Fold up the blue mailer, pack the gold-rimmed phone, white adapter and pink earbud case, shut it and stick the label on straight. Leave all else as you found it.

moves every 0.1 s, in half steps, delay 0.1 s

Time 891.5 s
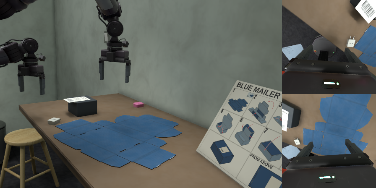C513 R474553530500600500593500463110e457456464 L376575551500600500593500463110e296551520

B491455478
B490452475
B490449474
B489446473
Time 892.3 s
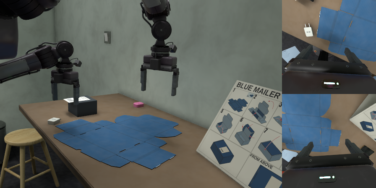C513 R519553480500600500586500449110e491456419 L425575516500600500586500449110e340552498

B490446473
B490449474
B490452476
B491456478
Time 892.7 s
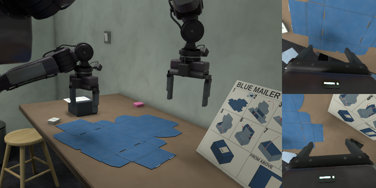C513 R539553451500600500582500442110e506456392 L449575494500600500582500442110e362552483

B492460480
B493464482
B494470485
B495475487
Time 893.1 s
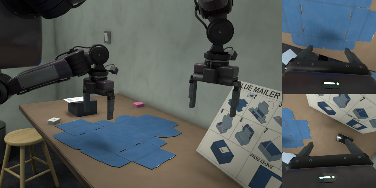C513 R552553428500600500578500437110e516456370 L465575477500600500578500437110e378552471

B496481490
B498487494
B499494497
hold
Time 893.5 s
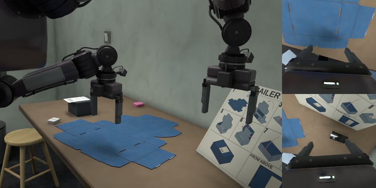C513 R557553418500600500576500435110e521456360 L471575469500600500576500435110e386552464

hold
R496498499 L496498499
hold
hold
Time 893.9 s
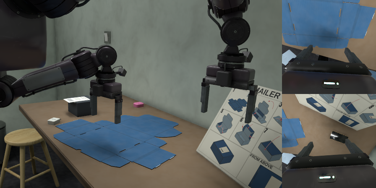C513 R557552419500600500576500435110e521456359 L471575470500600500576500435110e386552464

hold
hold
hold
hold
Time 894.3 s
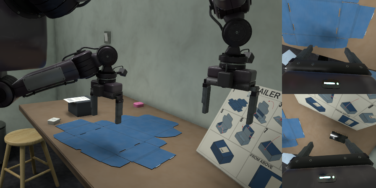C513 R557553418500600500576500435110e521456359 L471574470500600500576500435110e386552464

R496494499 L498494500
R498482498e501484504 L498482500e504482501
R498468498e501466504 L498468500e504466501
R496454499e501456506 L496456499e504458501
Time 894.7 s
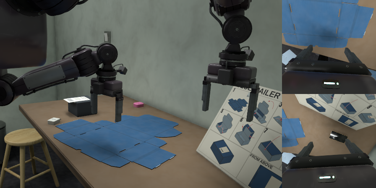C513 R557550418500600500576500435110e521455359 L471572470500600500576500435110e387550464

R494446499e499456504 L496448499e508458501
R496450499e501458504 L496452499e508458501
R496456499e501458506 L498456500e506458499
R496460499e501458506 L498460500e504458499
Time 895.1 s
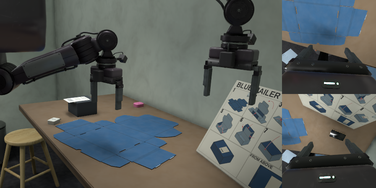C513 R557539418500600500576500435110e521446359 L471561470500600500576500435110e387541465

R498460500e501458506 L498460500e504458499
R496460499e503460506 L496460499e504458501
R496458499e501458504 L496458499e504458501
R496458499e501458506 L496460499e504458501
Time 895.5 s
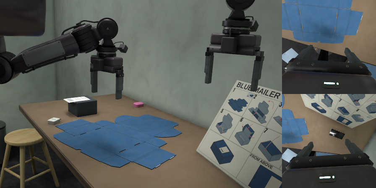C513 R557531418500600500576500435110e521437359 L471552470500600500576500435110e387532464

R496468499e503462508 L498470500e500460498
R496484499e503476508 L498486500e500474498
hold
hold
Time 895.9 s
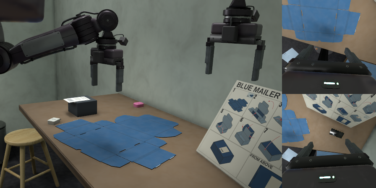C513 R557526418500600500576500435110e521429359 L471547470500600500576500435110e386524464

hold
L496496499
hold
L497500504502500500500
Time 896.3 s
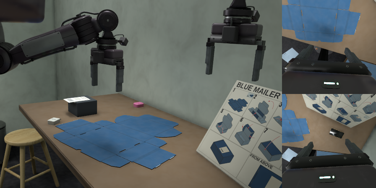C513 R557526418500600500576500435110e521429359 L471547470500600500576500435110e386524464

L504510517506500499500
L513522538515500496500
L520536561523502491500e496496530
L527548582528504488500e493494537
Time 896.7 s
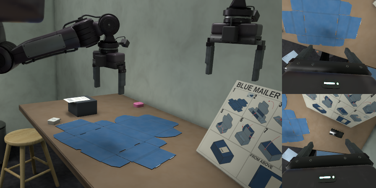C513 R557526418500600500576500435110e521429359 L474551476502600508576504435110e386524467

L529554599530506486500e493492554
L529560611530508486500e491486565
L524566618526510483500e488482571
L514570623519512482500e484476574
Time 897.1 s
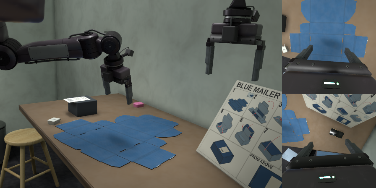C513 R557526418500600500576500435110e521429359 L481564498512595530574512433110e384522478

L496572621508512485500e482470576
L476568616499510490500e482466574
L455562609491506493500e480464570
L438550599482500496500e479462564
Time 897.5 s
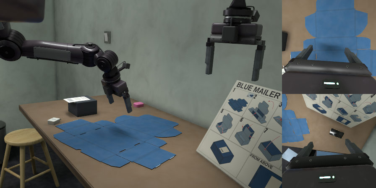C513 R557526419500600500576500435110e521429359 L479580524523592533569509428110e379516495

L428538585476496499500e482460556
L424526572476492501500e485462548
L426516556476490501500e487466539
L438506540480490501500e490474529
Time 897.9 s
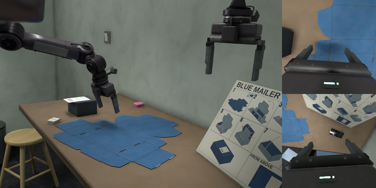C513 R557526419500600500576500435110e521429359 L463588542523596518572496431110e374508508

L454500526486492502500e497480522
L472500512492494501500e502488512
hold
L496498499498500500500
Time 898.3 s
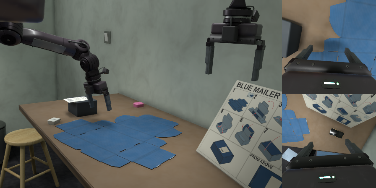C513 R557526418500600500576500435110e521429359 L455589548521597510576490436110e371504512

hold
hold
hold
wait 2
L496496497
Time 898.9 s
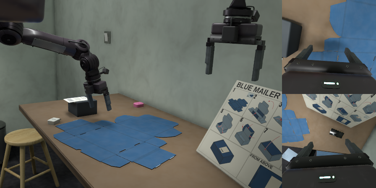C513 R557526418500600500576500435110e521429359 L455589548521597509576489436110e371503512

hold
L496498499
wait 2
R498496498
R501498494502502498500
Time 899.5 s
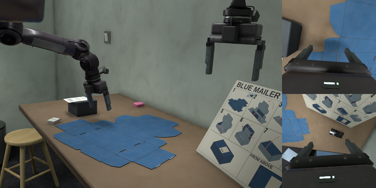C513 R557526418500600500576500435110e521429359 L455589547521597509576489436110e371503512

R508500489504504499500
R515500482504506499500
R522504475506510497500
R526510469511512495500e493520475
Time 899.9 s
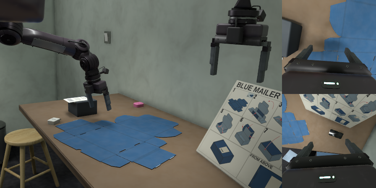C513 R560526416501600503574501433110e520431356 L455589547521597509576489436110e371503512

R527514463513514496500e490526468
R527520463513516496500e489536464
R523532465514516498500e488546466
R518544468514516498500e488554470
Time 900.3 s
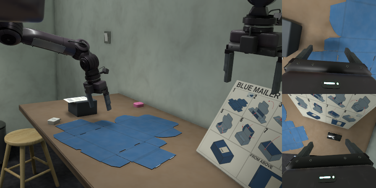C513 R567531408504599512566507425110e517439347 L455589547521597509576489436110e371503512

R511556477516516500500e485566474
R501568490516514502500e485574480
R490580503514512502500e485586488
R479590519512510504500
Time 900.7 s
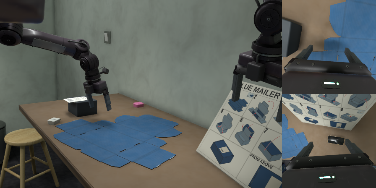C513 R570545405505597524557517419110e514454340 L455589547521597509576489436110e371504513

R472594541512508504500
R462600559509506505500
R453600576505504505500
R447594592501502504500
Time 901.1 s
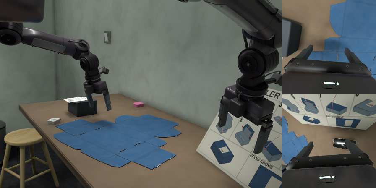C513 R564567415502595531551525418110e512475343 L455589547521597509576489436110e371503512

R440586603499498504500e498580574
R434574614498492502500e499568585
R431558620496490499500e495562592
R429544623496486497500e495552596
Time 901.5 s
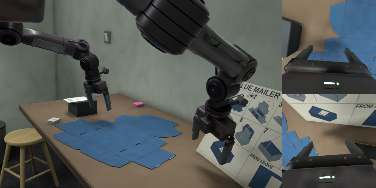C513 R551586439498595530553526419110e510494359 L455589548521597509576489436110e371503512

R429530622497484495500e495540598
R431516618495482493500e493530598
R436504610495482491500e491520594
R444496599495484491500e492510588
